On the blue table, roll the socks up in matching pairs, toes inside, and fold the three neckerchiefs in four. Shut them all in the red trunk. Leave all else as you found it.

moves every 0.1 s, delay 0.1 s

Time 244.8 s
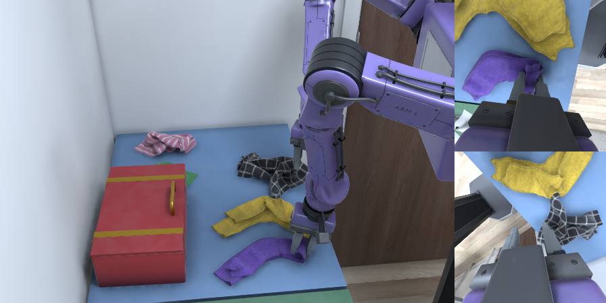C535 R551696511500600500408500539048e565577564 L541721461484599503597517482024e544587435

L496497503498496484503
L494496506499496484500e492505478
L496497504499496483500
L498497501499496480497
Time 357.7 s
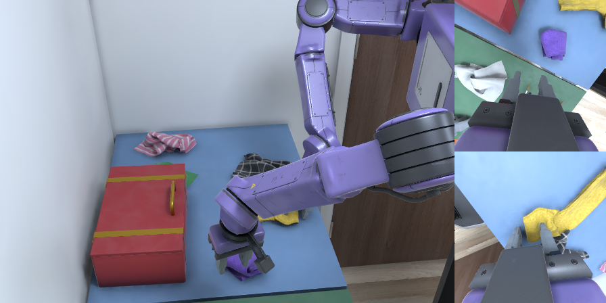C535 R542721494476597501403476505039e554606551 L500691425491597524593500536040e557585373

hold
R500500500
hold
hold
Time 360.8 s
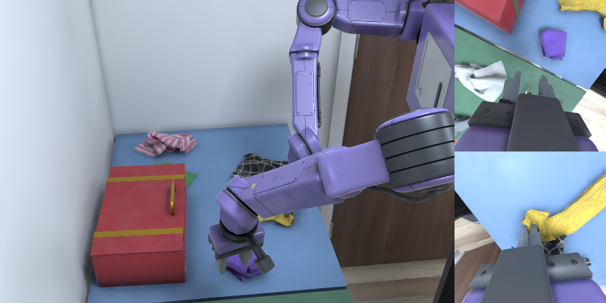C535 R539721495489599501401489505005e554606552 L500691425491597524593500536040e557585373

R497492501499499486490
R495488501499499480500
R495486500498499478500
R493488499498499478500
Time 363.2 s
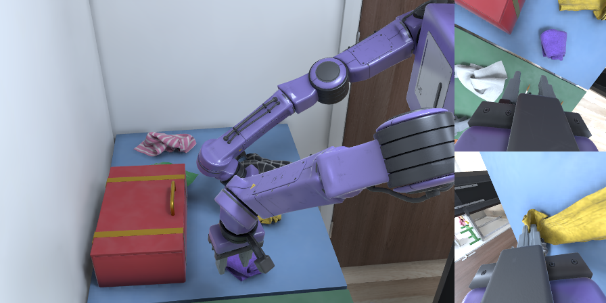C535 R526716494565576500424565500004e561637522 L500691425491597524593500536040e557585373

hold
R498501500500500502500
R496502500500500505500
R494503500500500507500
R493503501500500508510
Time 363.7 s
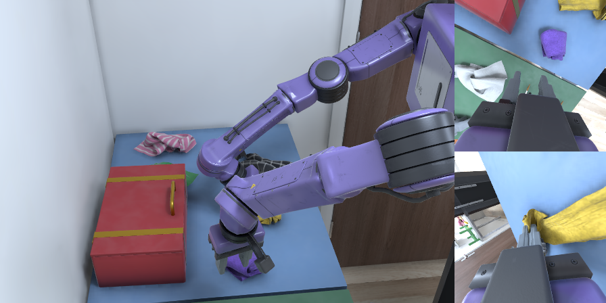C535 R526716494563578500422563500004e559634525 L500691425491597524593500536040e557585373

R493502501500500511506
R492501501500500513517
R492500500500500516500
R492500500499500517526e492474532
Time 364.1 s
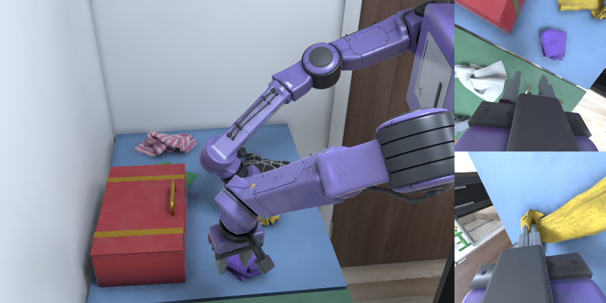C535 R523717494553585500415553501013e556627534 L500691425491597524593500536040e557585373

R490501500499500518500
R487501500499500518509
R485501500500500519500
R484500500500500519500
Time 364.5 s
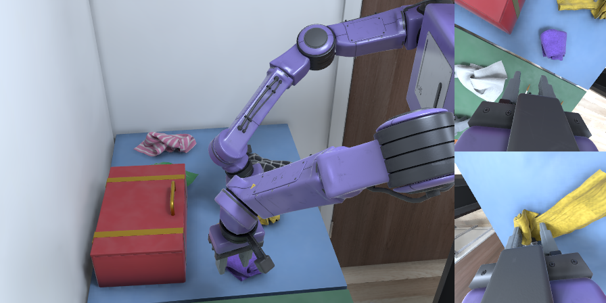C535 R520717495536593500407536500040e554620541 L500691425491597524593500536040e557585373

R488494500500500518500
R492488500500500516500
R496483500500500515500
R499481500500500514500
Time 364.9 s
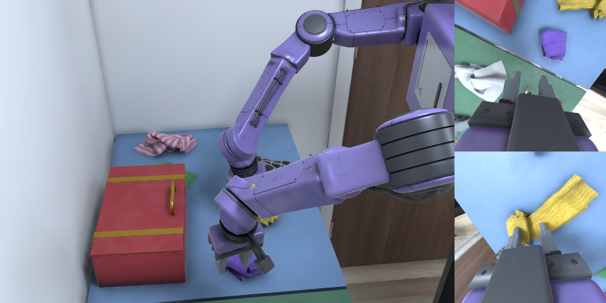C535 R516715494517599500401517500040e554611546 L500691425491597524593500536040e557585373

R508482500500501514500e502467513
R518483500500503514500
R526485500500504513500
R530485500501504513500
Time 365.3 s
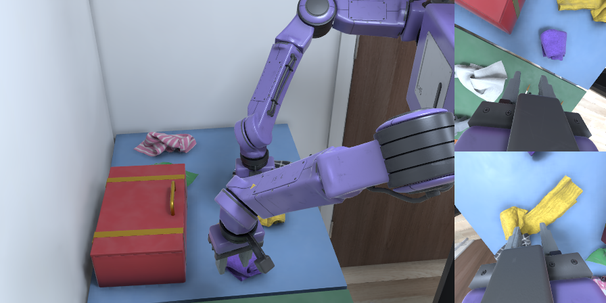C535 R518710494503600500400503501039e554603549 L500691425491597524593500536040e557585373

R531486501501504513500
R529487501501504513500e507463489
R522491501e506474492
hold
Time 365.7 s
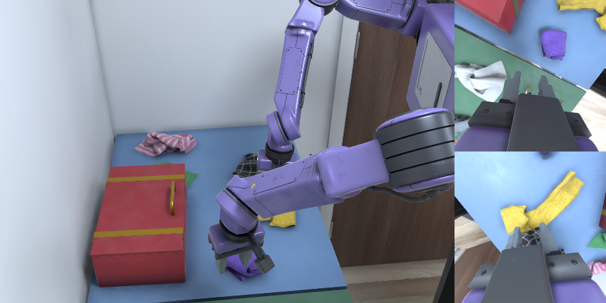C535 R528705494487599501401486506039e557588547 L500691425491597524593500536040e557585373

R505498500
hold
R500500500500500500500
hold
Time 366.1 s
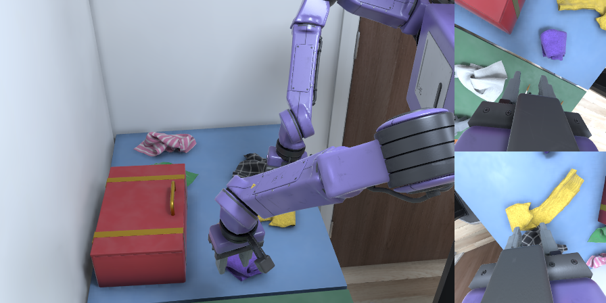C535 R530704495484599501401484507039e557586546 L500691425491597524593500536040e557586373

hold
hold
R504509499500501498521
R508518499499502496540
R511526498499503495538
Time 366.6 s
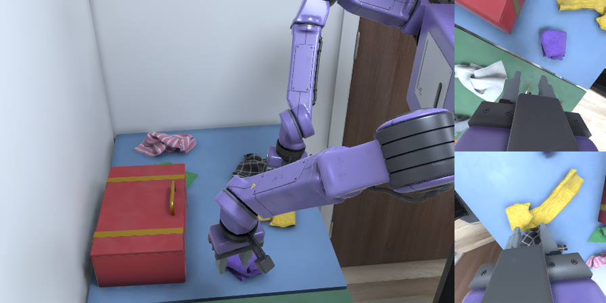C535 R531705494485599501401485508060e556588545 L500691425491597524593500536040e557586373

R511527499499503494500
R509521499
hold
hold
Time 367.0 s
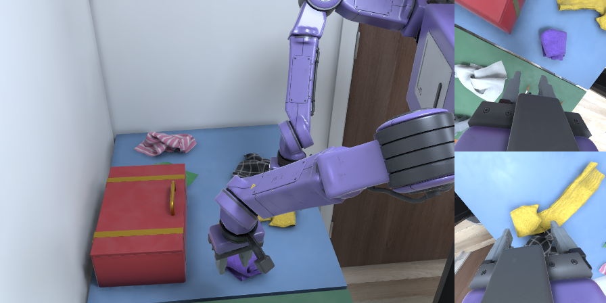C535 R534713494491600501401491511082e555593544 L500691425491597524593500536040e557586373

hold
hold
hold
R500502500
R500505500
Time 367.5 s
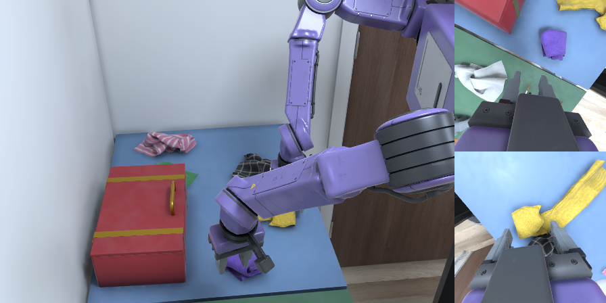C535 R534714494491600501401491511082e555594544 L500691425491597524593500536040e557586373

R500507500
R500508500e498509499
R500507500e499507502
R500507501
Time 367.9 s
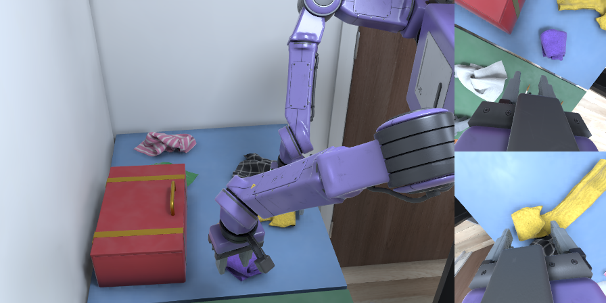C535 R534716494491600501401491511082e554596544 L500691425491597524593500536040e557585373

R501508501
R500508500
R500508500
R500507500
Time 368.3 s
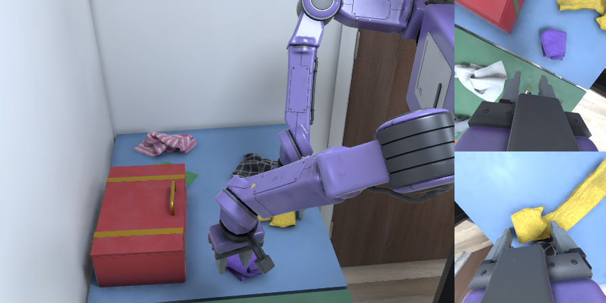C535 R534719494491600501401491511082e554598543 L500691425491597524593500536040e557586373

R500508500
R500508500
R500506500
hold
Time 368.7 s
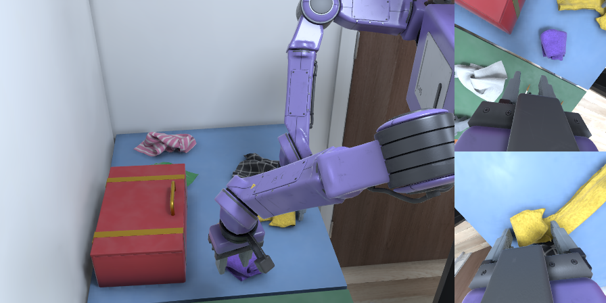C535 R534721494491600501401491511082e554600543 L500691425491597524593500536040e557586373

R500501500
hold
hold
R502500500500500501500
R503500500500500501490
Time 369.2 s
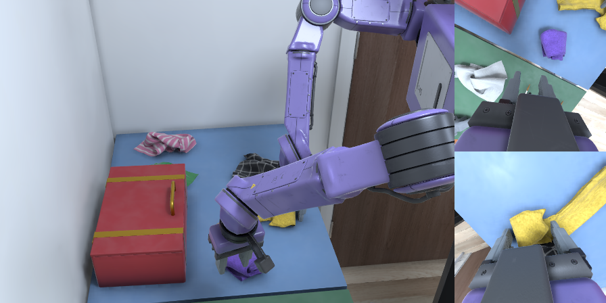C535 R534722494491600501401491511082e554600542 L500691425491597524593500536040e557586373

R505500500500500502500
R505499500500500502484
R506499499500500502500
R505500500501500502490
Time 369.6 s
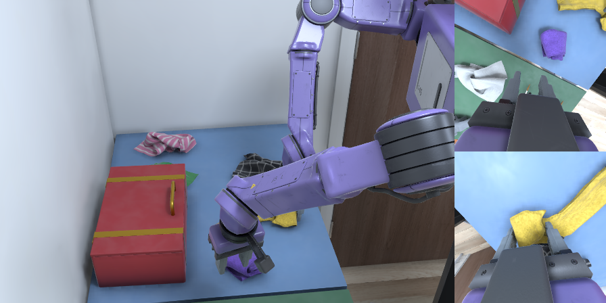C535 R536721494489599501401489511062e554598541 L500691425491597524593500536040e557586373

R505500500501500503500
R505500500501500504490
R505500499500500505500
R504500499500500505490
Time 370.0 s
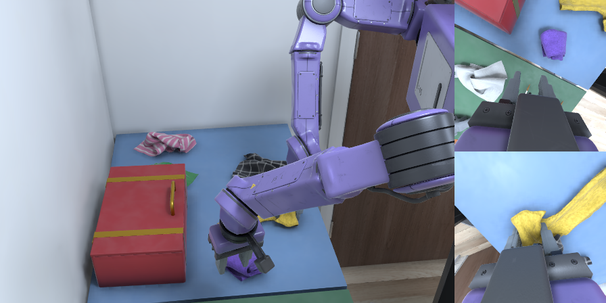C535 R537721494485599502402485511042e554597539 L500691425491597524593500536040e557586373

R504500499500500505490
R504500499500500505500
hold
R502500500
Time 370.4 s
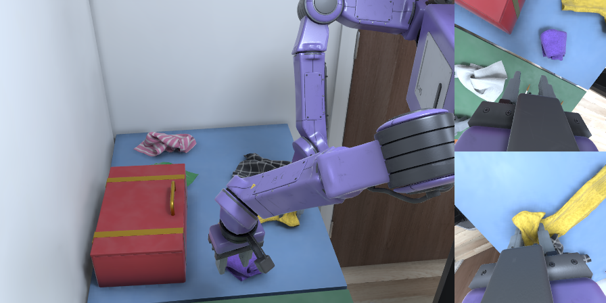C535 R538721493480598501403480510032e554596537 L500691425491597524593500536040e557586373

hold
R500500501501500501490
R500500500500500500490
hold
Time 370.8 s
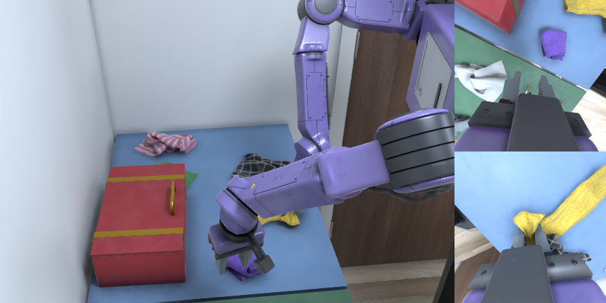C535 R539721493479598502403479510022e554596537 L500691425491597524593500536040e557586373

R500499500500500500500
hold
hold
R500500500500500500503
hold
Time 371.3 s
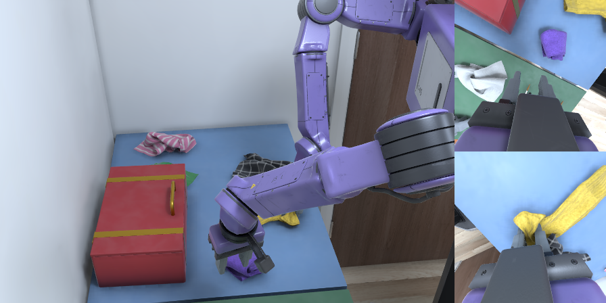C535 R539721493479598502403479510023e554596537 L500691425491597524593500536040e557586373

R500500500500500500497
hold
hold
hold
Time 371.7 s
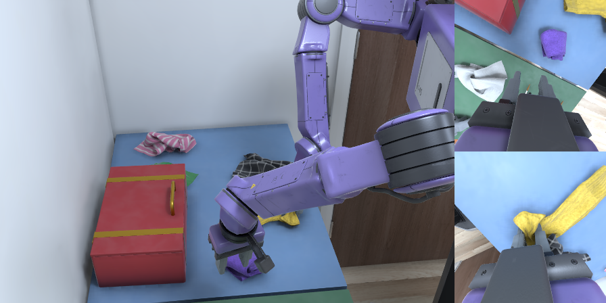C535 R539721493479598502403479510022e554596537 L500691425491597524593500536040e557586373

hold
R501497501500500495503
R501494501499500489504
R500490500499500485500
R500489500498500484500
R501492499498500488500
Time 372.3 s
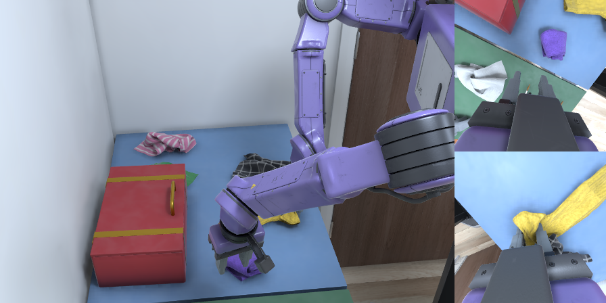C535 R539719494490599502401490510026e554595540 L500691425491597524593500536040e557586373

hold
R501498499
R500499500500500499490
R500500500500500500490
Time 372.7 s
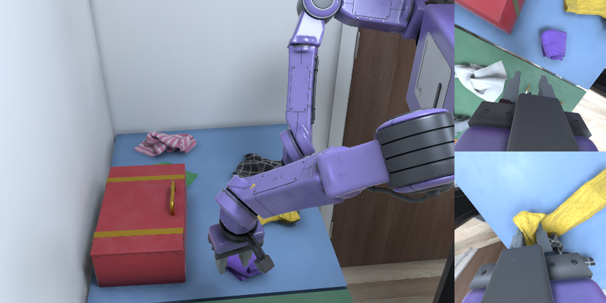C535 R539718493498600500401498511026e554596543 L500691425491597524593500536040e557586373

hold
hold
hold
hold
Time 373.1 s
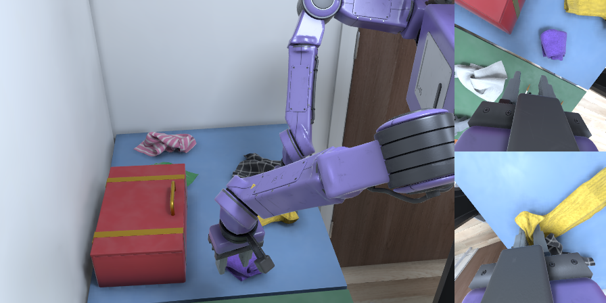C535 R539718493498600500401498511016e554596543 L500691425491597524593500536040e557586373

R500499500500500500494
hold
hold
hold
R500500500500500500494
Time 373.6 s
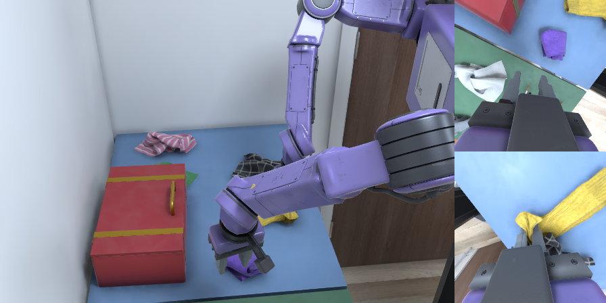C535 R539718493498600500401498511012e554596543 L500691425491597524593500536040e557586373

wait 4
R500500501500500500504
hold
hold
R500500500
hold
